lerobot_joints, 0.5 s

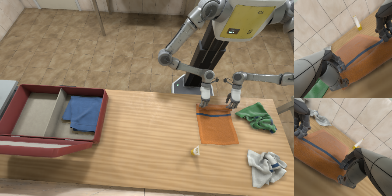R joints 20 41 -80 116 -20 -77 93, 445 -129 56, 13 -1 -99, 99 -1 13, 24, tips 16 33 133, 25 71 135, 7 76 134, -11 76 131. L joints 61 31 -126 115 -3 -85 137, 447 67 56, 13 -1 -99, -99 2 -13, 28, tips 15 -30 133, 25 -74 135, 7 -75 135, -11 -76 131. Torso joints 874. Base. Camera 969 -557 1117, -45 -2 -89, -6 100 1
{"right_j1.pos": 19.6, "right_j2.pos": 40.7, "right_j3.pos": -79.9, "right_j4.pos": 115.6, "right_j5.pos": -20.0, "right_j6.pos": -76.8, "right_j7.pos": 93.1, "right_grip.pos": 23, "right_thumb_x.pos": 15.8, "right_thumb_y.pos": 33.2, "right_thumb_z.pos": 132.9, "right_index_x.pos": 24.6, "right_index_y.pos": 70.8, "right_index_z.pos": 134.6, "right_middle_x.pos": 6.7, "right_middle_y.pos": 75.6, "right_middle_z.pos": 134.5, "right_ring_x.pos": -11.1, "right_ring_y.pos": 76.1, "right_ring_z.pos": 131.3, "left_j1.pos": 61.2, "left_j2.pos": 30.5, "left_j3.pos": -125.6, "left_j4.pos": 115.4, "left_j5.pos": -2.8, "left_j6.pos": -85.4, "left_j7.pos": 136.9, "left_grip.pos": 27, "left_thumb_x.pos": 15.2, "left_thumb_y.pos": -29.7, "left_thumb_z.pos": 133.5, "left_index_x.pos": 24.9, "left_index_y.pos": -73.8, "left_index_z.pos": 135.0, "left_middle_x.pos": 6.7, "left_middle_y.pos": -74.7, "left_middle_z.pos": 134.9, "left_ring_x.pos": -11.5, "left_ring_y.pos": -75.8, "left_ring_z.pos": 131.4, "t1.pos": 873.8, "forward.pos": 0.0, "left.pos": 0.0, "turn_left.pos": 0.0}

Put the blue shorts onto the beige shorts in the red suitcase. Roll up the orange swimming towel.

{"right_j1.pos": 18.9, "right_j2.pos": 39.7, "right_j3.pos": -80.6, "right_j4.pos": 111.2, "right_j5.pos": -21.0, "right_j6.pos": -73.8, "right_j7.pos": 94.7, "right_grip.pos": 32, "right_thumb_x.pos": 14.4, "right_thumb_y.pos": 25.8, "right_thumb_z.pos": 133.6, "right_index_x.pos": 24.7, "right_index_y.pos": 75.7, "right_index_z.pos": 135.2, "right_middle_x.pos": 6.7, "right_middle_y.pos": 75.3, "right_middle_z.pos": 134.9, "right_ring_x.pos": -11.1, "right_ring_y.pos": 76.0, "right_ring_z.pos": 131.3, "left_j1.pos": 56.5, "left_j2.pos": 30.2, "left_j3.pos": -123.1, "left_j4.pos": 110.9, "left_j5.pos": -4.6, "left_j6.pos": -83.4, "left_j7.pos": 134.6, "left_grip.pos": 32, "left_thumb_x.pos": 14.8, "left_thumb_y.pos": -26.0, "left_thumb_z.pos": 133.8, "left_index_x.pos": 24.9, "left_index_y.pos": -75.6, "left_index_z.pos": 135.0, "left_middle_x.pos": 6.7, "left_middle_y.pos": -75.2, "left_middle_z.pos": 134.8, "left_ring_x.pos": -11.5, "left_ring_y.pos": -75.7, "left_ring_z.pos": 131.4, "t1.pos": 873.1, "forward.pos": 0.0, "left.pos": -0.1, "turn_left.pos": 0.0}
